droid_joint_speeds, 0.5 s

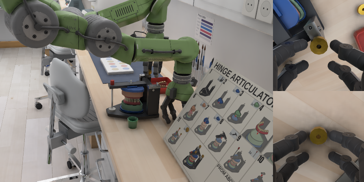R joints -15 16 46 20 150 99 -137, 573 -66 868, 0 0 -100, 53 -85 0, 30, tips 19 -23 147, 18 23 146, -18 23 146, -18 -24 147. L joints -12 2 51 58 122 145 14, 533 99 993, 0 0 -100, 52 86 0, 32, tips 18 24 147, 18 -24 146, -18 -23 147, -18 23 146. Torso joints 821. Base. Camera 150 -924 1396, 27 87 -41, 96 -28 4

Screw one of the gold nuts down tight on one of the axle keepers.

[0.00, 0.00, 0.00, 0.00, 0.00, 0.00, 0.00, 0.76, 0.000, 0.000, 0.000, 0.000, 0.000, 0.000, 0.000, 0.000, 0.000, 0.000, 0.000, 0.000, 0.08, 0.12, -0.37, 0.36, -0.24, 0.29, 1.83, 0.75, 0.000, 0.000, 0.000, 0.000, 0.000, 0.000, 0.000, 0.000, 0.000, 0.000, 0.000, 0.000, 0.000, 0.000, 0.000, 0.000]
